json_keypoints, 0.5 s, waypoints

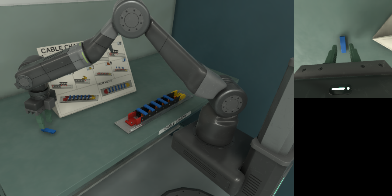R 479 510 45, 0 0 -100, 56 -83 0, 32. Base. Camera -262 686 593, 63 -59 -52, -65 -76 8
{"arm": {"points": [479.6, 510.6, 165.2, 464.7, 531.9, 45.2, 493.8, 488.9, 45.2]}, "base": [0.0, 0.0, 0.000]}

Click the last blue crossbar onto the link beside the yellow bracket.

{"arm": {"points": [479.2, 510.6, 136.9, 464.0, 531.7, 16.9, 493.3, 488.9, 16.9]}, "base": [-0.2, 0.1, 0.000]}
